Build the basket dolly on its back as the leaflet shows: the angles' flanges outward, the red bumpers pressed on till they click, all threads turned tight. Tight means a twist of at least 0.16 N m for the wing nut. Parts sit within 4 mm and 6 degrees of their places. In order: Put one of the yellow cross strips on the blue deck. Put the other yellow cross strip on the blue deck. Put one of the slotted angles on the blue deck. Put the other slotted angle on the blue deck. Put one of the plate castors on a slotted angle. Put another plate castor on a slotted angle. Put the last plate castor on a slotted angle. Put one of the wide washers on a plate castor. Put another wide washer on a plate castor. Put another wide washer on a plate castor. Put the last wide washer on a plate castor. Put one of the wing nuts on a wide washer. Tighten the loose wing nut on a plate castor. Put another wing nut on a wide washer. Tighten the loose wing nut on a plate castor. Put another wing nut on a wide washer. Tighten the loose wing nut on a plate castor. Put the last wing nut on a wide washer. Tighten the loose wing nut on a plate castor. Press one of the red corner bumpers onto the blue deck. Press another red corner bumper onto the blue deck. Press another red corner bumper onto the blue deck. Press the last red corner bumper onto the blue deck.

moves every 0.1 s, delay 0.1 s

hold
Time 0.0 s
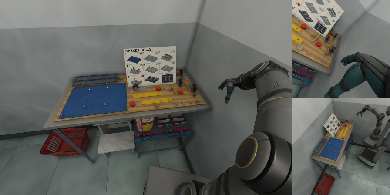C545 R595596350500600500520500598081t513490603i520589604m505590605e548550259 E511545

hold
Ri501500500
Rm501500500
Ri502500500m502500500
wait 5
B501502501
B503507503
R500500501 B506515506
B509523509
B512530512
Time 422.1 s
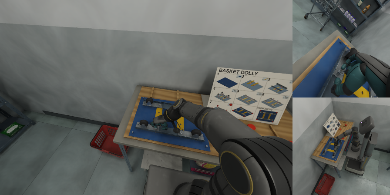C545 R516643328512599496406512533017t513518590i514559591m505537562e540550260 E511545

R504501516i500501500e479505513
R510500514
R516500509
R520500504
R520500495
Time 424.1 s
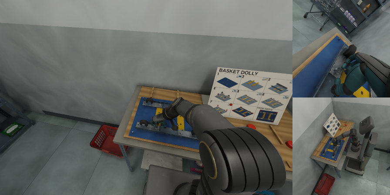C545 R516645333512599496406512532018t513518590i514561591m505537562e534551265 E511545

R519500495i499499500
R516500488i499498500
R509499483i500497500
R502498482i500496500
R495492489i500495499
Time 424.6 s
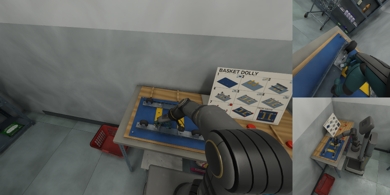C545 R523645330511599496406512533019t513518590i513563592m505537562e538550263 E511545

R491486498
R488488500i500497499
R485495499
R486506499i500501500
R489513500i500502500
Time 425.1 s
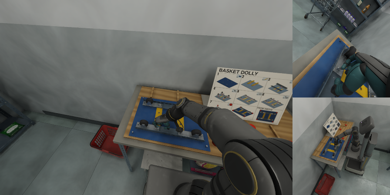C545 R519641328512599496406512533017t513518590i514559591m505537562e542549259 E511545

R494512501
hold
hold
hold
R500499507
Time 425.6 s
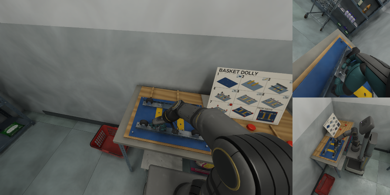C545 R515645328512599496406512533018t513518590i514561591m505537562e539550261 E511545

R500500513
R504500516
R510500514e483505512
R516499509
R519499503
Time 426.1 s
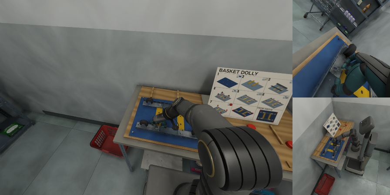C545 R517645333512599496406512532018t513518590i514562591m505537562e534551265 E511545

R519500495
R517500488
R509500483i500496500
R501498482
R495492489
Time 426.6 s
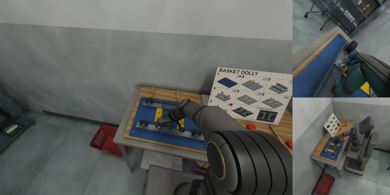C545 R523645330512599496406512533019t513518590i513562592m505537562e537550263 E511545

R492486498i500496499
R487488501
R484496499i500499499
R486506499i500501500
R489513501i499502500
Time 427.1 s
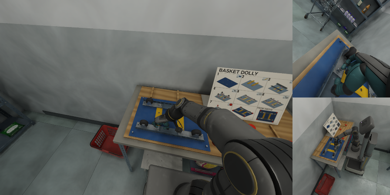C545 R518641328512599496406512533017t513518590i514558591m505537562e542549259 E511545

R493511508i500502500
R497506514
R504501516
R511500514
R516500508
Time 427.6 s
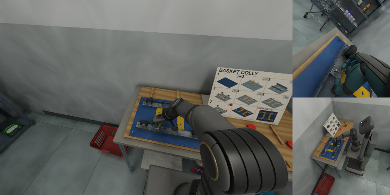C545 R516645332512599496406512532018t513518590i514561591m505537562e534551264 E511545

R520500503
R519500495
R516500488
R509499483i500497500
R502499481i500496500
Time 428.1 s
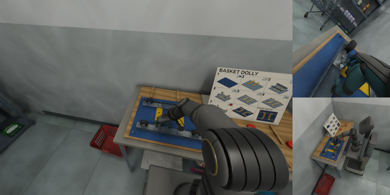C545 R523645331512599496406512533019t513518590i514563592m505537562e535551264 E511545

R498499486i500496500
Ri500496499
hold
Ri500496499
hold
R499499497t501502500i501495500
R496492499t501504500i501494500
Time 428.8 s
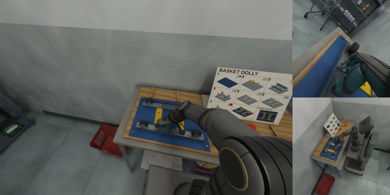C545 R522645327511599496407512534018t514518590i514561592m505537562e541550259 E511545

R491486502500497500500
R481487508500488500500t500500499i500498499
R474494514500480500500t500502499i500497498m500500499
R479504513500482500500t500504499i501496498m500500497e460509524
R489510507500490501500t500500501i500500501m500500501e472508517
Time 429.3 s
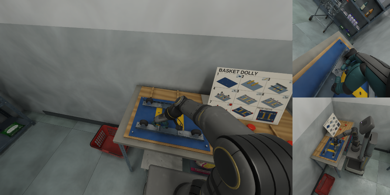C545 R516641330512599497403513522012t514521590i514556591m505537562e537550262 E511545

R498512502t500499501i500500501m500500501e485505510
R501510500500503500500t500499501i499502501
R501506500500521500500i500501500
R502503500500540500500
R502500500500551500500
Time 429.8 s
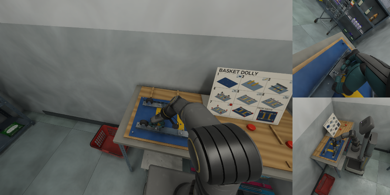C545 R514645332512599497403513521011t514523591i514556592m505537562e531552266 E511545

R502500499500552500500
R501500500500548500500
R500499501501544500500
R501499502501541500500
R501499502501539500500e493499489
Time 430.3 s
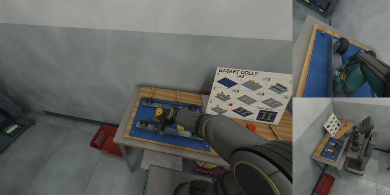C545 R514646331508599489444514581011t513523591i515556591m505537562e546549256 E511545

R500499502501539501500t503501499
R501499502500534501500
R501499502500523500500
R501499502500511500500t506502499
hold
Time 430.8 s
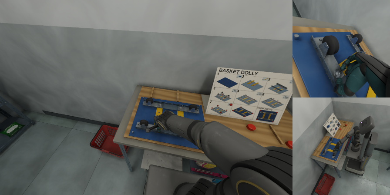C545 R513646331501599488491512599012t509522591i516556592m505537562e543549253 E511545

R502499502t508503499
Rt508503498i498499500
R502499502500505500500t509503498
R502499502500512500500t510503498
R502499502500517499500t511504497i498499499
Rt513504497
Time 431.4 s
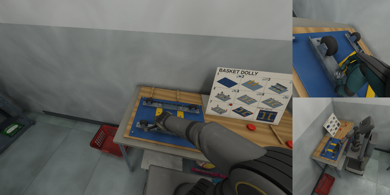C545 R513646331500599488497512599012t507522591i515556592m505537562e543549253 E511545

hold
R503499503499505500500t516505497
Rt518505497i497499499
Rt518505496
Rt519506496i496500499
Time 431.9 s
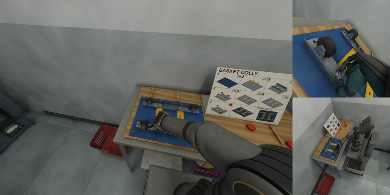C545 R513646331499599488506512599011t505522591i516556592m505537562e542549254 E511545

R503499502500499500500t519506495
R504498502500487500500t519507495
R504498502499475500500
R504498503499468499500i496499499
R504497503500471500500t517508494
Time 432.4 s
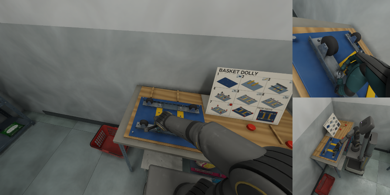C545 R513646331501599488489512599012t509522590i514556591m505537562e543549253 E511545

R503497503500482500500t509504498i499499500
Rt502504498i500497499m500500499
Rt500505498i501495498m500500497
R501494502t500506498
R502488502500501500500m500500497
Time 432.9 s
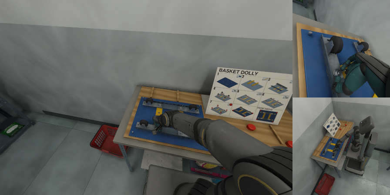C545 R514645331504599489463512592010t514523590i515555591m505537561e544549254 E511545

R502481501t501503499i500498499m500500497
R501478501t501501500
R501481500t500496502i499504502m500500505
R501488500m500500505
R501495500t500497501
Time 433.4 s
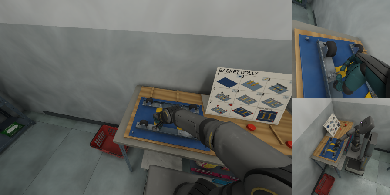C545 R514638332504599489464512592006t514526590i515553590m505536558e547549250 E511545

hold
Rm500500501
hold
Ri500500501
Rt500496506i499506507m500500506
Rt500488512i500517513m499507523
Rt501474513i502527511m499529539
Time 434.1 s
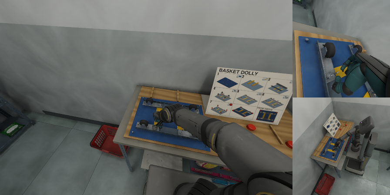C545 R514637332504599489464512592012t514522592i514558594m505536564e548549249 E511545

Rt500474508i505524505m500548535
Rt499480501i504512500m501546518
Rt498490498i504505499
Rt498495498i503503499m501512499
Rt499497499i502502500
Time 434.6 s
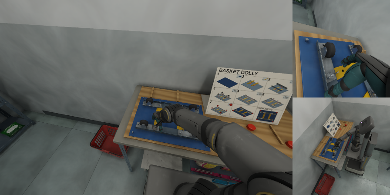C545 R514637332504599489464512592081t514492604i518587605m505586605e548549249 E511545

Ri501501500
R505499500500503500500t500509501i500493501m500495500
R519498499501511500500t500515501i500487501m500489500
R537495500501522500500t500516501i500487500m500487500
R557493503502534500500t500507500i500489500m500488500
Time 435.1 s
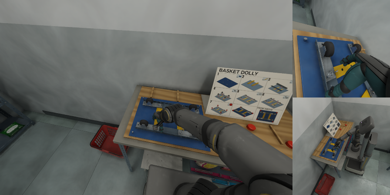C545 R516637331504599489468512594073t513497604i520581606m505585605e548549248 E511545

R569491506502543500500t500505500i500495500m500495500
R575490507503549500500i500497500m500495500
R576490505503551499500t500505500m500499500
R575491500503552498500t500501500
R573492495503552497500m500498500
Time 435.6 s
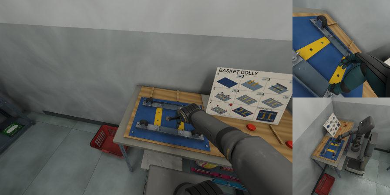C545 R545633333497600492531509595052t513508604i520571605m505573605e546550241 E511545

R571494488502552497500
R568496480502552497500
R565499472501552497500m500499500
R561503464501552496500
R554511458500551496500
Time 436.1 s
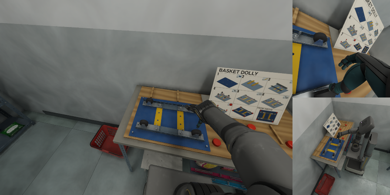C545 R576631327496600498590504544051t513508604i520571605m505571605e542549244 E511545

R544518459500546496500
R528525470500534497500
R515526483499521498500
R505518493499510499500
hold
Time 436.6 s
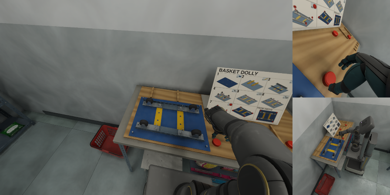C545 R593639312500600500599500483051t513508604i520571605m505571605e544549252 E511545

R500501499500501500500
R500500500
hold
R501503501
R500511501
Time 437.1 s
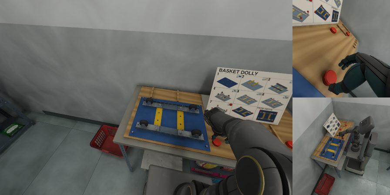C545 R593641311500600500598500480051t513508604i520571605m505571605e544549253 E511545

R500518501500500501500
R500519502
R500514501
R500508500
hold
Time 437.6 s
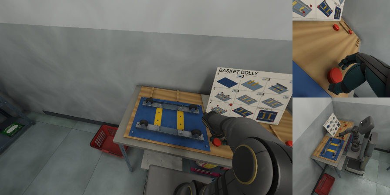C545 R593647311500600500598500480051t513508604i520571605m505571605e545549258 E511545

hold
hold
Rt500504500i500496500m500496500
Rt500505500i500495500m500495500
Rt500505500i500495500m500495500
R501500501t500504500i500495500m500495500
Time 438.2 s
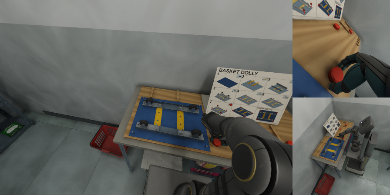C545 R593648311500600500598500480045t513510604i520568605m505568605e546549258 E511545

Rt500504500i500495500m500495500
Rt499504500i500495500m500495500
Rt499504500i500495500m500495500
Rt500501500i500499500m500499500
Rt502518496i499492498m500493497
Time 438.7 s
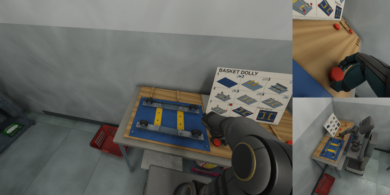C545 R593648311500600500598500480035t512514605i520562605m505562605e546549258 E511545

Rt503532490i498486496m499486495
Rt504539484i498481494m499482493
hold
Rt504537485i498479494m500481493
hold
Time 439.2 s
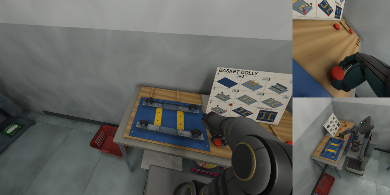C545 R593648311500600500598500480030t513518604i520561605m504560605e546549258 E511545

Rt504537484
hold
R500497500
R500491500
R500482502500496500500
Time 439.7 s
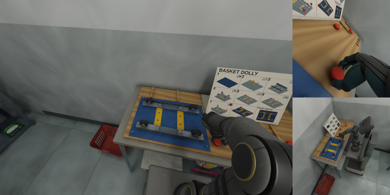C545 R593647311500600500598500480030t512518604i521560605m505560605e546549258 E511545

R499472505500485500500
R495466513500474500500
R487466528500465500500t506537484m499481492
R479471543500463500500
R470480554500466500500
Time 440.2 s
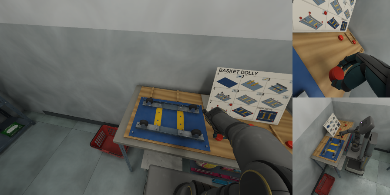C545 R591636316500600500600500506030t512518604i521560605m505560605e543549248 E511545

R465487557501471500500
R460493557501475500500
R457495555501479500500
R454496553500482500500
R451495551500484501500
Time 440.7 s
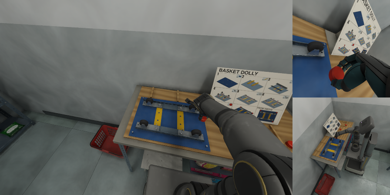C545 R575629340500600500587500550029t513518604i521560605m504559605e543549254 E511545

R450494549501485501500
R448493547501486501500
R447493545501487500500
R445492543501488500500e488510532
R444492541501488500500t505537484i496479493
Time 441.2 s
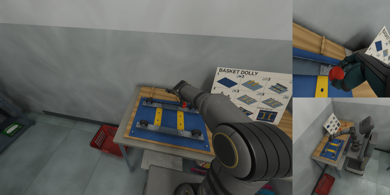C545 R552627362500600500573500568029t513518604i521560605m504559605e542552269 E511545

R443491539501489500500
R442492537500490501500
R441492535500490501500
R439494533501490501500
R438498531501490500500
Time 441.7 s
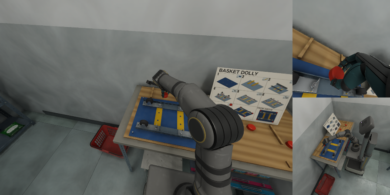C545 R526623380500600500561500580029t514518604i519561605m504559605e535559284 E511545

R438504529501491500500
R441514526501491500500
R450529520501492501500
R462540514501493501500
R478542508501495501500
